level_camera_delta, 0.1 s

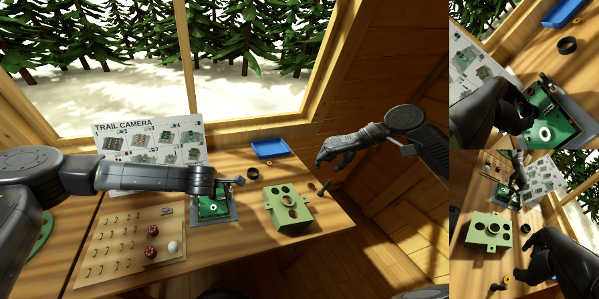R 358 392 368, -1 100 0, -96 -1 29, 23, tips 15 20 125, 15 73 126, 6 44 74, -10 40 66, -21 39 59. L -45 497 343, 0 100 0, 1 0 -100, 16, tips 15 -24 124, 15 -65 125, 6 -45 62, -10 -43 56, -22 -41 51. Base. Camera 565, 0 65 76, 100 -1 0

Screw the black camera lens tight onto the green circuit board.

R500500500t500500500i500499500m500500500r500500500l500500500 L502501500500554499485t502487497i501510497m500500500r500500500l501500500 B500500500
